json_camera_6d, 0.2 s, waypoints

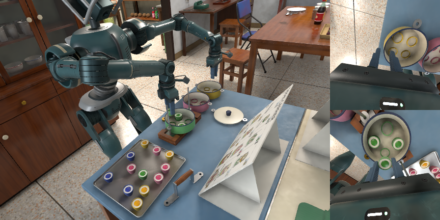R 25 -2 957, 11 81 57, 43 48 -76, 36. L 294 -207 1251, 10 82 56, -60 50 -62, 27. Base. Camera 667, -11 -81 -57
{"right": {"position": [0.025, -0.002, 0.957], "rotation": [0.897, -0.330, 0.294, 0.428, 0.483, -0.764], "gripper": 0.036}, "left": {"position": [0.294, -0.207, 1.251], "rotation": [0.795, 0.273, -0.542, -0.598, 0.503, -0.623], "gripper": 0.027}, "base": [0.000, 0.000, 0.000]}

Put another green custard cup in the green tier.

{"right": {"position": [0.026, 0.004, 0.961], "rotation": [0.897, -0.329, 0.294, 0.428, 0.484, -0.764], "gripper": 0.030}, "left": {"position": [0.294, -0.207, 1.251], "rotation": [0.795, 0.273, -0.542, -0.598, 0.503, -0.623], "gripper": 0.027}, "base": [0.000, 0.000, 0.000]}
